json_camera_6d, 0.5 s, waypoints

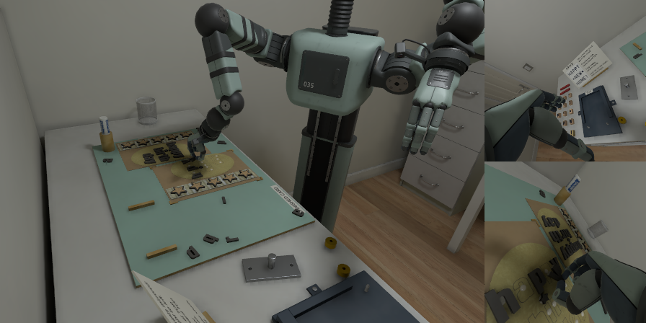R -154 -9 1089, -5 86 51, -68 -40 62, 0, tips 15 29 90, 15 47 92, 5 38 53, -9 36 46. L 304 -46 579, -5 86 51, 52 -41 75, 81, tips 13 10 103, 18 -89 104, 3 -89 105, -11 -90 102. Base. Camera 584, 5 -86 -50
{"right": {"position": [-0.154, -0.009, 1.089], "rotation": [-0.735, 0.310, -0.603, -0.676, -0.405, 0.616], "gripper": 0.000, "thumb": [0.015, 0.029, 0.090], "index": [0.015, 0.047, 0.092], "middle": [0.005, 0.038, 0.053], "ring": [-0.009, 0.036, 0.046]}, "left": {"position": [0.304, -0.046, 0.579], "rotation": [-0.853, -0.299, 0.427, 0.519, -0.412, 0.749], "gripper": 0.081, "thumb": [0.013, 0.010, 0.103], "index": [0.018, -0.089, 0.104], "middle": [0.003, -0.089, 0.105], "ring": [-0.011, -0.090, 0.102]}, "base": [0.000, 0.000, 0.000]}

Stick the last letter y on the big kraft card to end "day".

{"right": {"position": [-0.094, -0.034, 1.146], "rotation": [-0.926, 0.149, -0.346, -0.373, -0.484, 0.792], "gripper": 0.000, "thumb": [0.014, 0.035, 0.088], "index": [0.016, 0.040, 0.089], "middle": [0.005, 0.038, 0.053], "ring": [-0.009, 0.036, 0.046]}, "left": {"position": [0.304, -0.046, 0.579], "rotation": [-0.853, -0.296, 0.429, 0.519, -0.408, 0.751], "gripper": 0.081, "thumb": [0.013, 0.010, 0.103], "index": [0.018, -0.089, 0.104], "middle": [0.003, -0.089, 0.105], "ring": [-0.011, -0.090, 0.102]}, "base": [0.000, 0.000, 0.000]}
